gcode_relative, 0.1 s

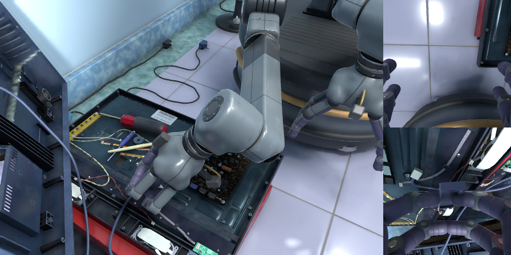R 696 -221 133, 25 -56 -79, 95 30 8, 13, tips 23 -17 155, 22 15 156, -22 7 154, -22 -7 154. L 421 96 203, 0 0 -100, 0 -100 0, 151, tips 22 88 176, 22 -88 176, -22 -88 176, -22 88 176. Camera 975 55 666, -63 -36 -69, -51 86 2

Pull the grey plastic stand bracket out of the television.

T1 G91 G1 X-4.0 Y11.5 Z-6.5 A0.1 B-0.6 C0.4 S0.1
T1 M100 (thumb) 0.2 -1.1 0.1
T1 M100 (middle) 0.0 1.0 0.0
